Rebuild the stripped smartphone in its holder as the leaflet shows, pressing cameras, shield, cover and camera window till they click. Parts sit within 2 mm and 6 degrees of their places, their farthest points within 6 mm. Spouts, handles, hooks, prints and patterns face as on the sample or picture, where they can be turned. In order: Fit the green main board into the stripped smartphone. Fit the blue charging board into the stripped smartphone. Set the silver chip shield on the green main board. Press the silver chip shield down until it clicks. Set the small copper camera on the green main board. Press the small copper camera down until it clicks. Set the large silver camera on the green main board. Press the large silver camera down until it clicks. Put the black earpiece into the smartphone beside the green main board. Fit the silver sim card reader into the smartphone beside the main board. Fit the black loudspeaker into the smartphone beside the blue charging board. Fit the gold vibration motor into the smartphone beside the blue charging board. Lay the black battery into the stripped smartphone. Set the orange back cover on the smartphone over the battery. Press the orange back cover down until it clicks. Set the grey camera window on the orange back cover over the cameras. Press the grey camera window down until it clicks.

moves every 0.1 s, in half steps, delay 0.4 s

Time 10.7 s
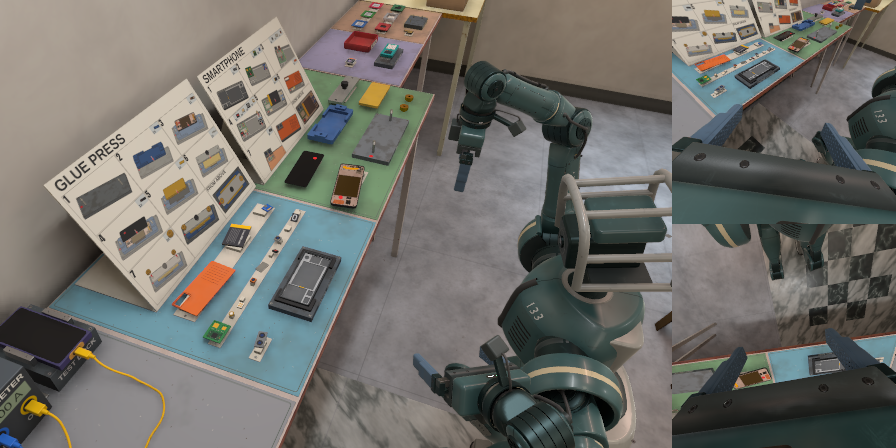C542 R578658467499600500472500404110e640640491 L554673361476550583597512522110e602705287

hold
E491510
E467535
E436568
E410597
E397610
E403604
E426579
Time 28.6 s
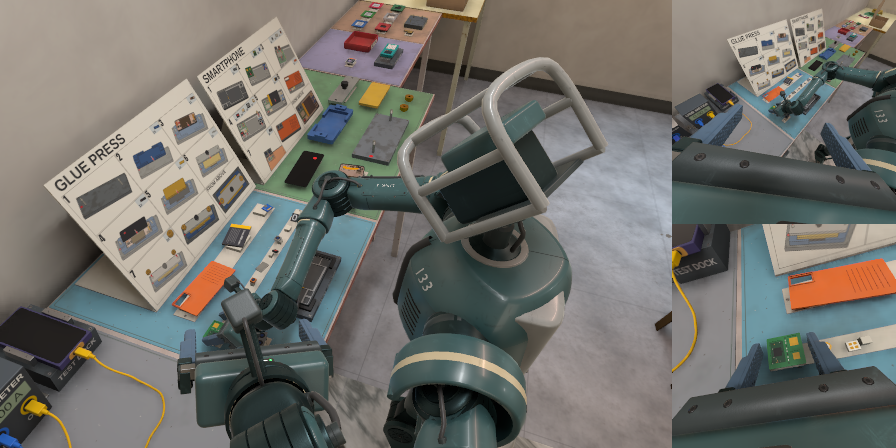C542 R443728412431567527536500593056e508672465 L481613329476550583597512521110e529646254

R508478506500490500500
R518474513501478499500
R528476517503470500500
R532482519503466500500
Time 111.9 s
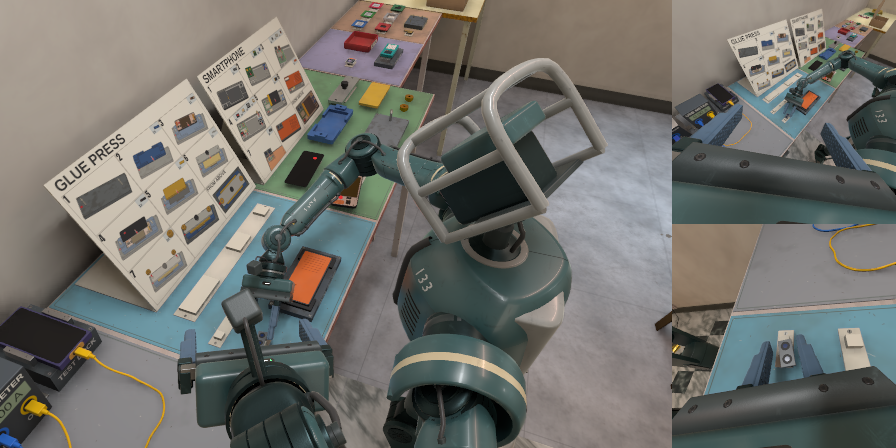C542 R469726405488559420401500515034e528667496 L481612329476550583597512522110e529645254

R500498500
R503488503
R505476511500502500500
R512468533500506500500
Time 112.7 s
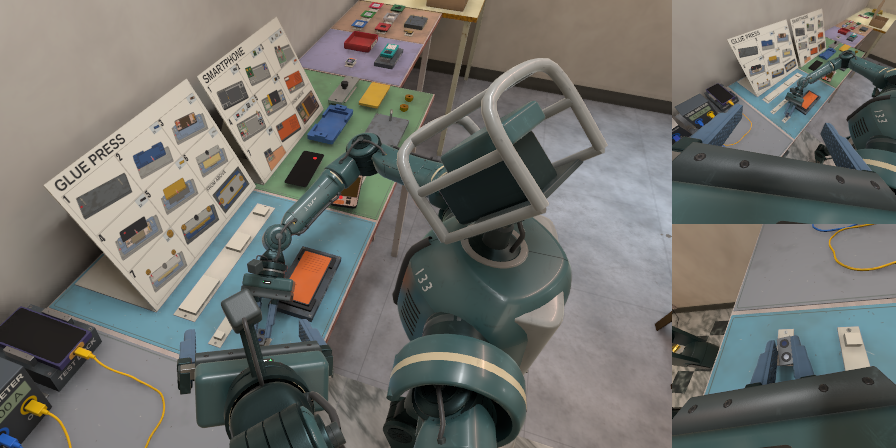C542 R470724407487559420401500517020e531665499 L481613329476550583597512522110e529645254

R533502583500514500500e576490535
R527512568500510500500
R520516553500508500500
R511518531
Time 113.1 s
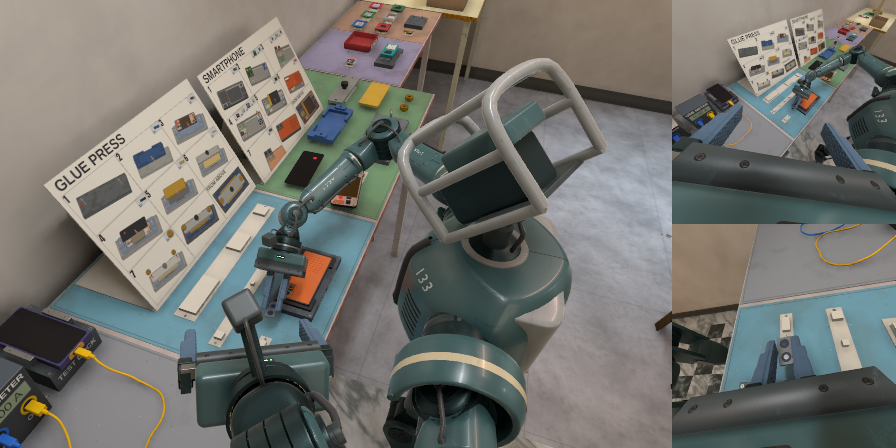C542 R476718423479559422403500526020e547661510 L481612329476550583597512521110e529645254

R505516514501502499500
R501512504
hold
hold
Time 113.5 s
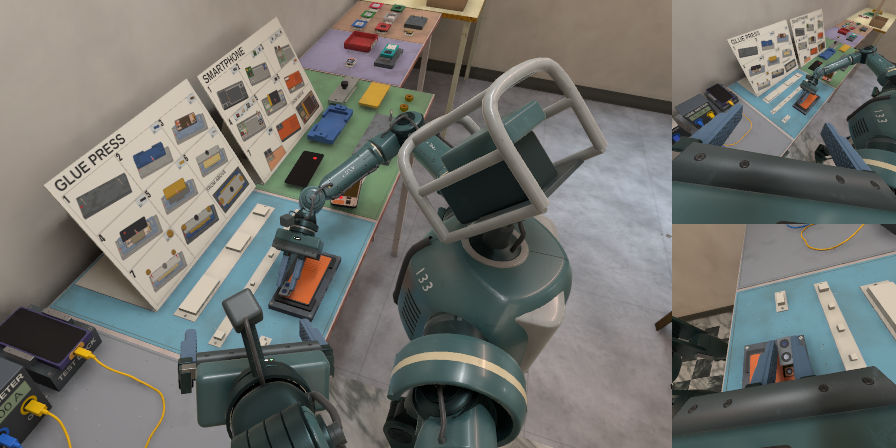C542 R482721437473559424406500534020e558661514 L481612329476550583597512521110e529645254

hold
R500502500
R500504500
R500504500
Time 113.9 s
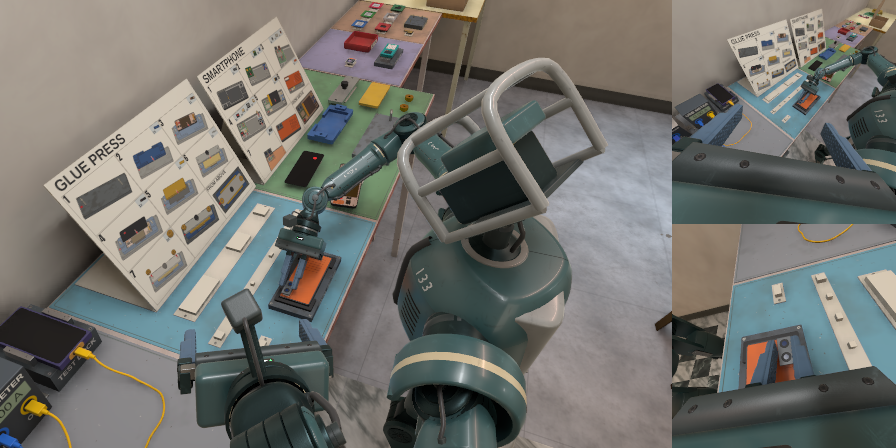C542 R482723438473560424406501534020e558661514 L481612329476550583597512521110e529645254

R500502500500500500505
hold
hold
R501496499
R501492499
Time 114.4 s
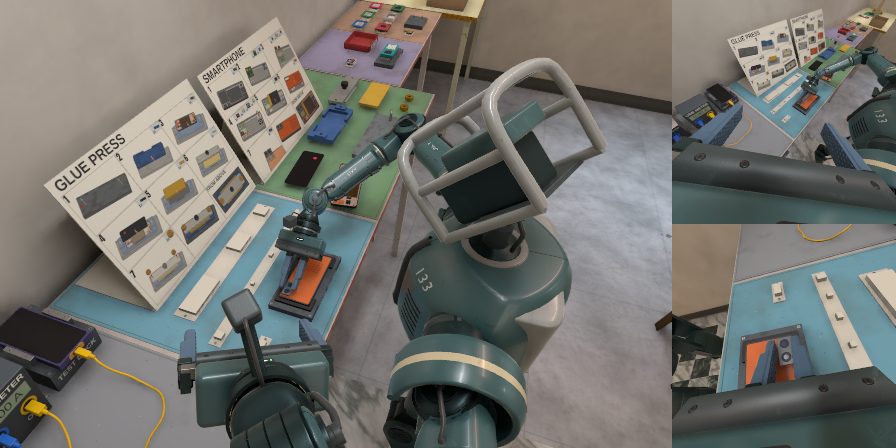C542 R482724438473560424406501534025e558662513 L481612329476550583597512521110e529645254

R500494500
hold
R499498501500500500482
hold
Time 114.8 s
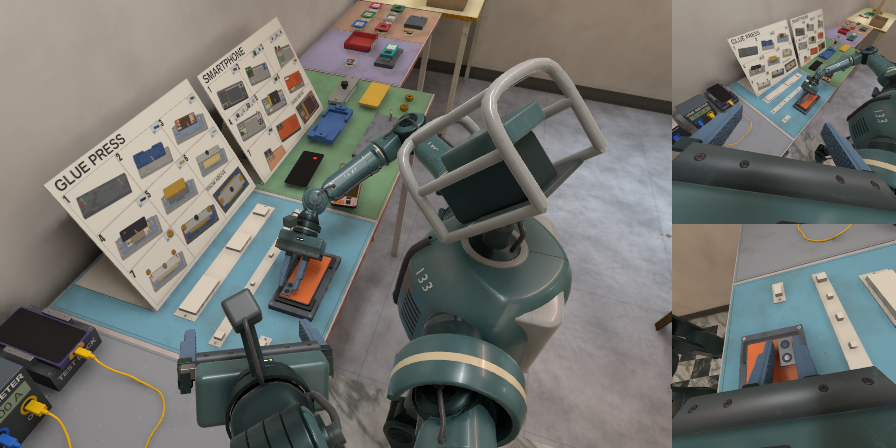C542 R482723438473560424406501534025e558661514 L481612329476550583597512522110e529645254

R500500500
hold
hold
R500506500
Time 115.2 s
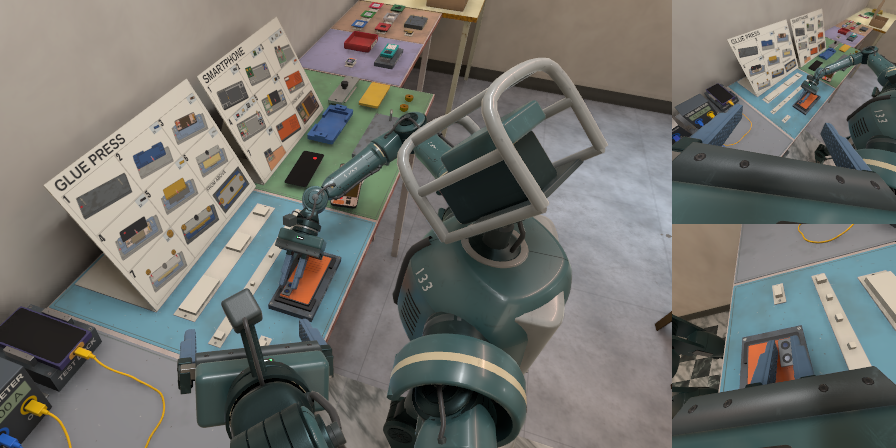C542 R482722438473560424406501534011e558661514 L481612329476550583597512522110e529645254

R501514501
R501518501
R504522501
R506528503
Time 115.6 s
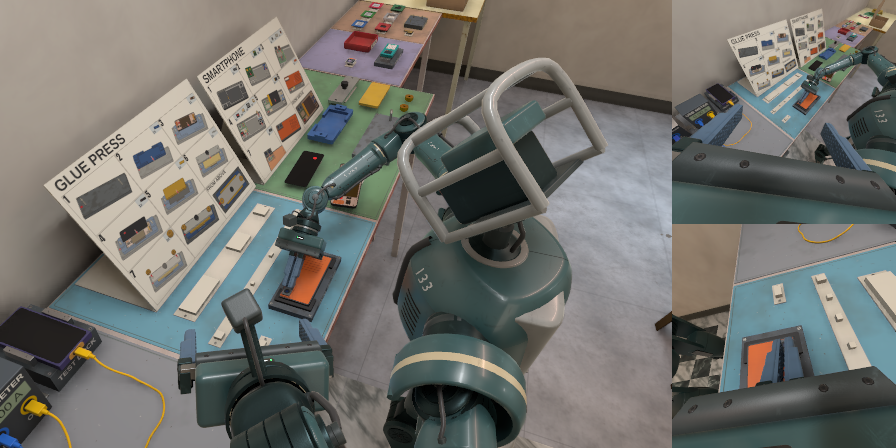C542 R482723438473560424406501534004e558661514 L481612329476550583597512521110e529645254

R507534504
hold
hold
hold
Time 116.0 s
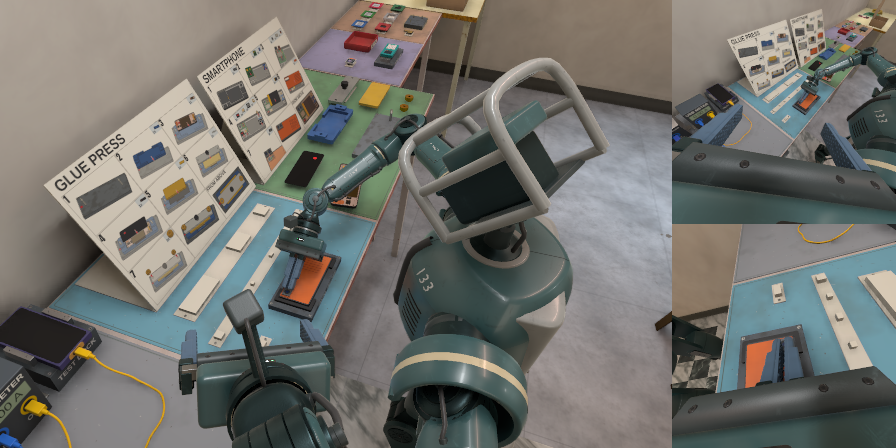C542 R482724438472558424406499534004e558663513 L481612328475550583597512522110e529645254

R504524501
R503512500
R501502499504500496500
R500490497
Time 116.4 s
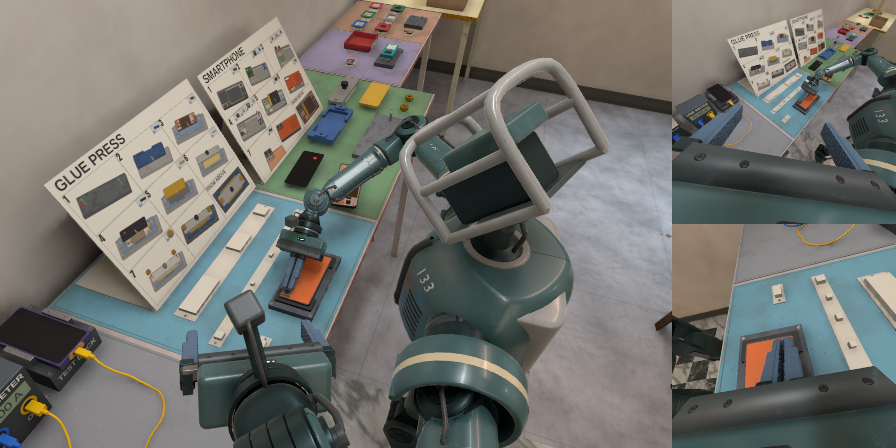C542 R482724438471557423406499534004e559663514 L482612328475550583597512521110e529645254

R500476500
R503464506501500499540
R514448523500500500540
R523432541500500500540
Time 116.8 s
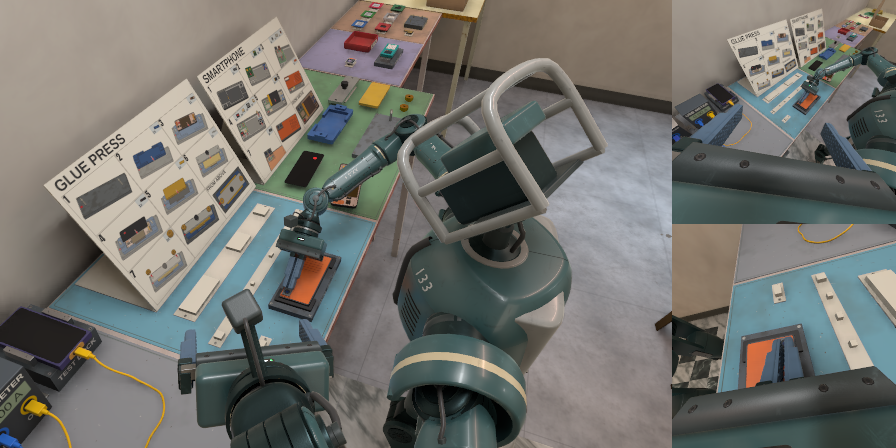C542 R482723438473559424406501534004e559662514 L481613329476550583597512521110e529645254

R535432556500500500540
R540440564500500500533
R543450567
R543458567
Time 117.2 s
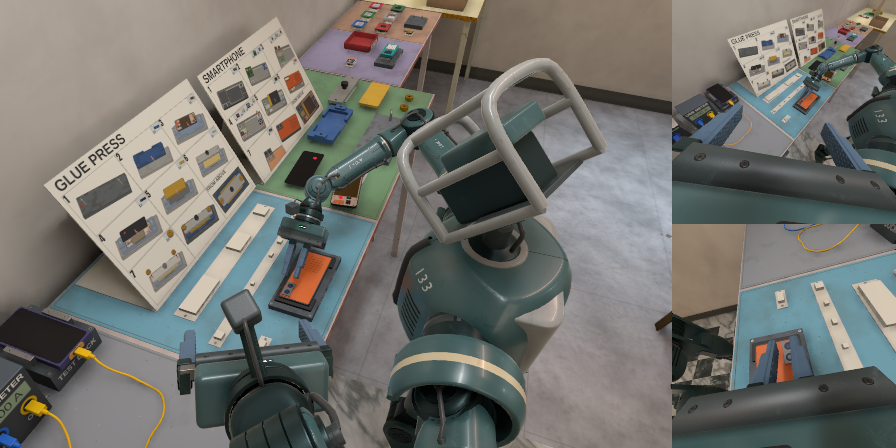C542 R485711443473559424406501534027e566657516 L481612329476550583597512522110e529645254

R532470553
R519482534
R508494514
hold
